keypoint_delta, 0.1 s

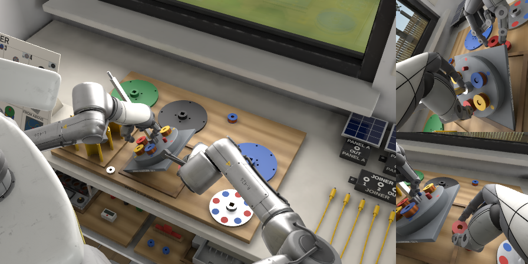R -39 989 833, -42 86 29, 53 -3 85, 14, tips 15 29 134, 17 70 135, 7 49 68, -11 46 60. L -159 958 916, -2 97 25, -95 6 -29, 26, tips 14 -21 134, 18 -80 135, 7 -47 80, -11 -43 68. Camera 1086, 0 72 70, 100 0 0

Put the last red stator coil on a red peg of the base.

R479499544512502515498503491t502524492i503478493m500500500r500499501 L487504570494502477502505481t500500500i498499501m500500500r500500504
